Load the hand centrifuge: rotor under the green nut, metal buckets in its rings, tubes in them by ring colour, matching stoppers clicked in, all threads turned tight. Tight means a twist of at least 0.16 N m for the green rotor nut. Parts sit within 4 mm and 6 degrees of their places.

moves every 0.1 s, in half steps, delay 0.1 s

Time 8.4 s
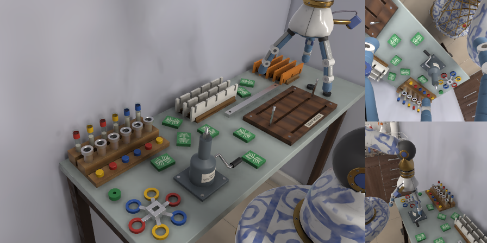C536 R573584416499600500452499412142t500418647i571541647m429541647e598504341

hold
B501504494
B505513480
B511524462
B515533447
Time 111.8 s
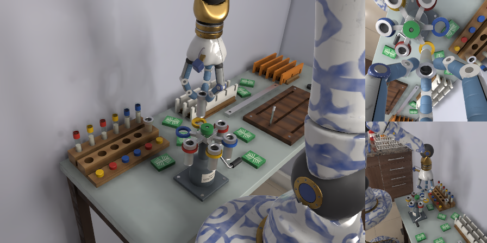C536 R520604418499600500429499570026t500479646i518511646m481511646e552505352

hold
R500502500
R498514499
R496526499
R496528499
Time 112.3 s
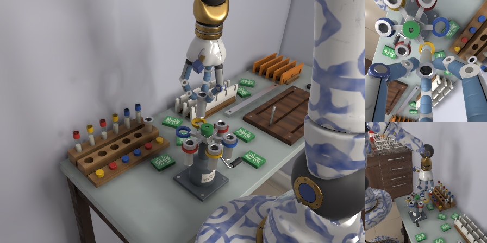C536 R520605418500600500429500570026t500479646i518511646m481511646e552506353

R499526497
R500530500
R500540500
R499548502
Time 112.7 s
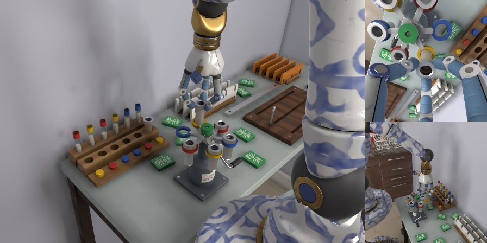C536 R519612418500600500429500570026t500479646i518511646m481511646e549507356

R502548501
R502540501
R500528500
R500514500t500510496i487491493m513494494
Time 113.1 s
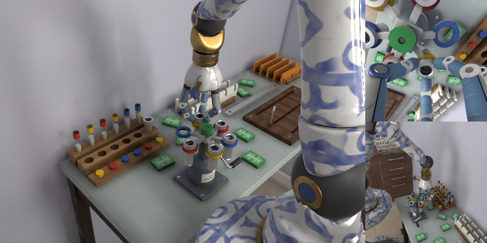C536 R520621418500600500429500570026t500479646i518511646m481511646e547509360

R500504500
hold
hold
Rt500507497i490494495m509496497
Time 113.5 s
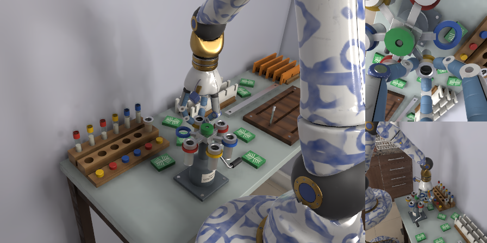C536 R519622418500600500429499570026t500479646i518510646m482511646e547509361

Rt500502499i497498499m503499499
Rt500499500i500501500m499500500
Rt500499500i501501500m499501500
Rt500499500i501501500m498501500
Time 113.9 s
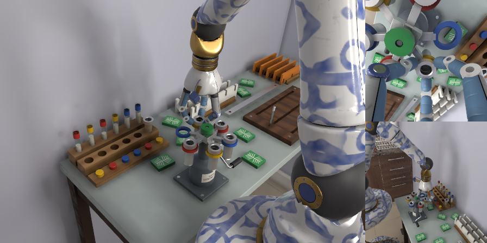C536 R519623418500600500429499570029t500477647i520511647m481511645e547509361

Rt500498500i502501500m497502501
Rt500495500i505503500m495503501
Ri504502500m495503501
Rm497501501
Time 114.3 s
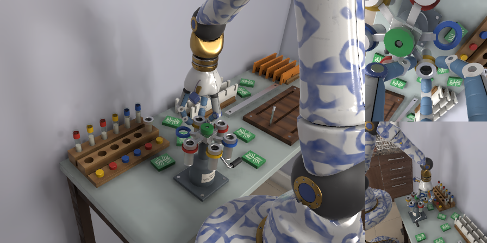C536 R519623418500600500429500570036t500474647i523513647m478513646e547509361

Rm499500500
R500494500
R500478500
R497458503
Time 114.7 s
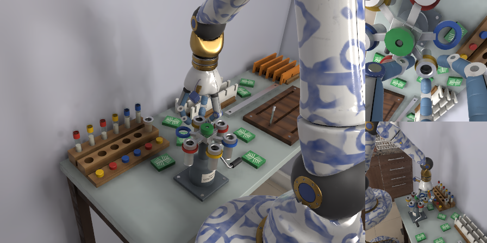C536 R519622418500600500429500570040t500472647i524514647m476514646e547509360

R484438515500498500500
R465438530
R442474547500496500500
R426516560500492500500
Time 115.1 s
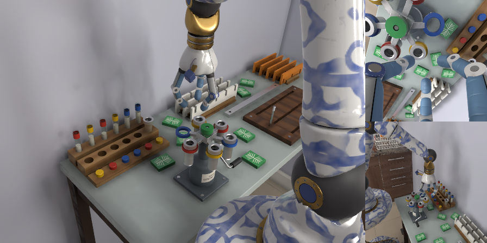C536 R513611424500600500428500569040t500472647i524514647m476514646e546509360

R420542566500492500500
R422552565500492500500
R421554562502492501500
R424554561502492501500
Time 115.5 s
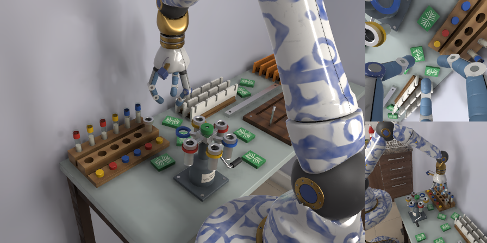C536 R496620437500600499424501565040t500472647i524514647m476514646e533521375

R430552557502494501500
R442548547501494503500
R464538529
R484530513
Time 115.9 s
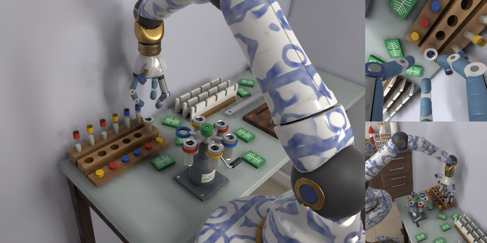C536 R484630447500600499421501562040t500472647i524514647m476514646e525533385

R496520505
R499510502502500501500
R500504500
hold
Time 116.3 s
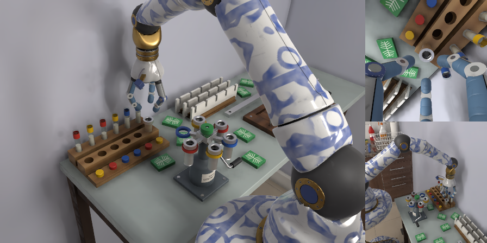C536 R483632447500600500421500562040t500472647i524514647m476514646e524535386

hold
R500502500
R500516500
R500532500
R499544502
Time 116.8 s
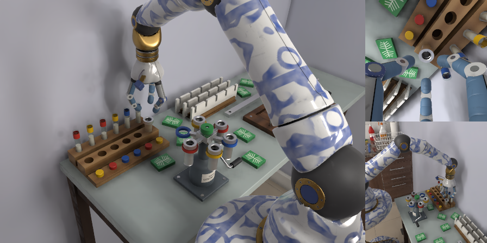C536 R483634447500600500421500562040t500472647i524514647m476514646e524535386

R499548502
R500544500
R500532500
R500518500
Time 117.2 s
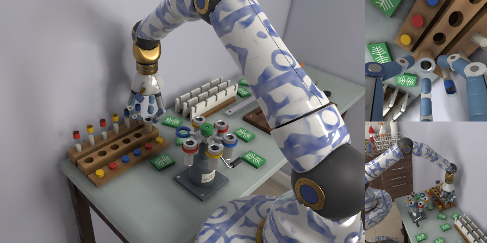C536 R483644447500600500421500562040t500472647i524514647m476514646e522540389

hold
hold
hold
Rt500505500i495497500m504498500
hold
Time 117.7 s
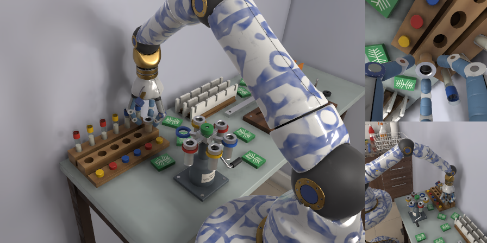C536 R483646447500600500421500562040t500472647i524514647m476514646e522541390

Rt500505500i494497500m504498500
Rt500505500i494497499m504498500
Rt500505500i494497499m504498500
Rt500501499i498499499m501500500
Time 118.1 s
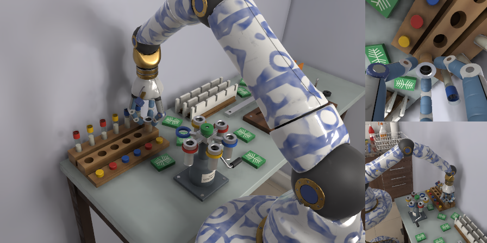C536 R483646447500600500421500562030t500477647i519511647m480512647e522541390

Rt500505497i493496496m506497497
Rt500509496i488492494m511493495
Rt500512495i485491492m514492493
Ri486491493
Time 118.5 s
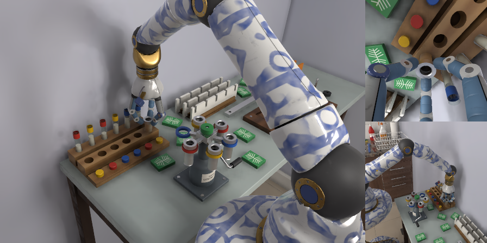C536 R483646447500600500421500562027t500479646i518511647m481511646e522541390

R501488498t500509496i488492494m511494495
R500470500t500507497i490493495m508495496
R501448498
R503426497
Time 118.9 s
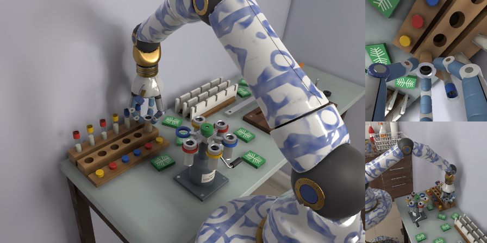C536 R483643447500600500421500562026t500479646i518510647m481511646e523539389

R511412483500502500500t500508497m509496496
R525412462
R536422443498504499500t500509497i489493495m510495496
R545434429498506499500t500510496i488492494m511494495
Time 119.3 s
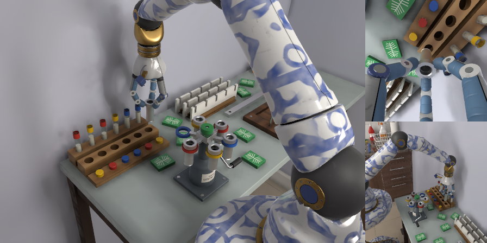C536 R487624442499600501422499562027t500478646i518510647m481511646e529525379

R550444423498508499500t500511495i486491493m513493494
R552446419499508497500
R552446419499508497500
R553446421498506499500m512493494
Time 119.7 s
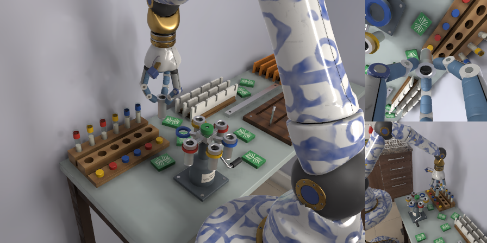C536 R496613428500600501425499566026t500479646i518510647m482511646e537515367

R551450425498506499500
R545454431498506499500
R532472448
R520496469498502499500
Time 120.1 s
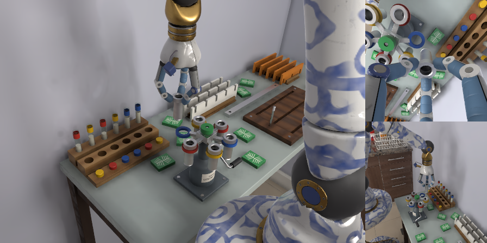C536 R506603413499600501428499569026t500479646i518510647m482511646e549506351

R509510486t500509496i489492494m510494495
R504510495499502497500t500507497i491493495m508495496
R501506496
hold
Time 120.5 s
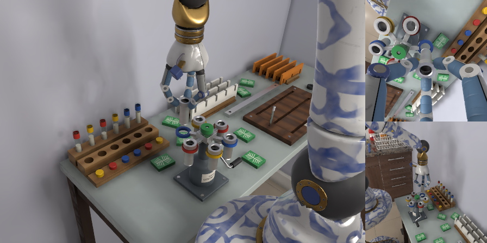C536 R509603408500600500429500570026t500478646i518510647m482511646e551505348

R500500500
hold
hold
R500514500
R499526497
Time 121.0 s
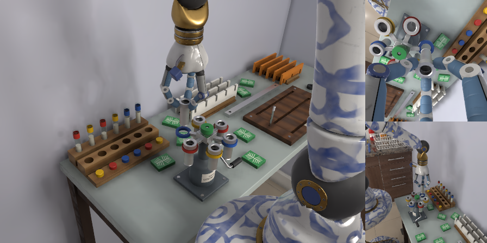C536 R509604408500600500429500570027t500478646i518510646m482511646e551505348

R499530497
R500526500
R500530500
R500538500
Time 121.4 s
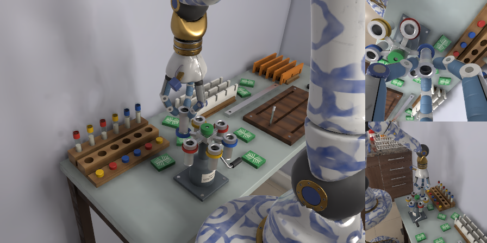C536 R509611408500600500429500571027t500478646i518510646m482511646e549506351

R500546500
R500550500
R502542501t500509497i489493495m509494496
R500528500t500510496i488492494m511494495
